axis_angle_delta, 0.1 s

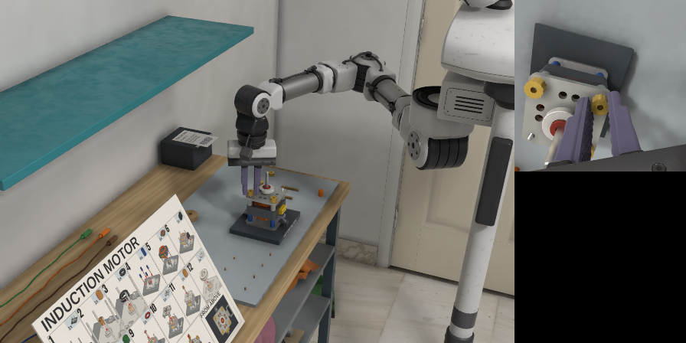R 650 40 941, 0 1 -100, 89 46 0, 16. Base. Camera 102 1380 1733, 33 -83 -46, -93 -38 2

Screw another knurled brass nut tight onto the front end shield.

position: 0.1 0.0 -0.2; rotation: 0.01 -0.01 -1.00 5.8; gripper: 0.9
base: 0.0 0.0 0.0
